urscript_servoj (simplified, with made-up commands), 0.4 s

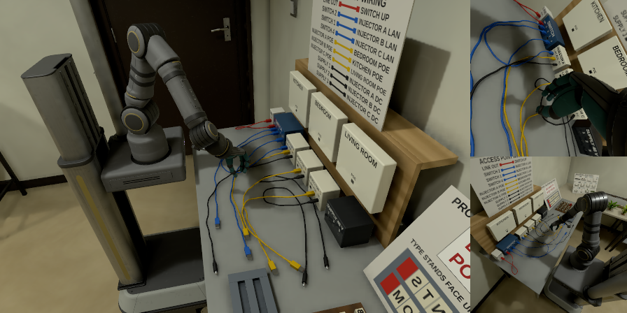R joints 18 15 -33 129 -113 -49 44, 358 -187 857, 8 -11 -99, 83 55 1, 20, tips 13 23 105, 20 55 105, 5 56 105. Torso joints 498. Base. Camera 263 -939 1455, 9 81 -58, 98 -16 -7
servoj([0.3112, 0.2639, -0.5783, 2.2461, -1.9750, -0.8606, 0.7629])
rq_move(191)
set_thumb([0.013, 0.023, 0.105])
set_index([0.020, 0.055, 0.105])
set_middle([0.005, 0.056, 0.105])
set_torso([0.498])
set_base([0.000, 0.000, 0.0000])

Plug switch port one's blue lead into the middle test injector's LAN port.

servoj([0.4810, 0.3123, -0.6993, 2.2607, -1.8264, -0.8090, 0.7639])
rq_move(189)
set_thumb([0.013, 0.022, 0.105])
set_base([0.000, 0.000, -0.0001])
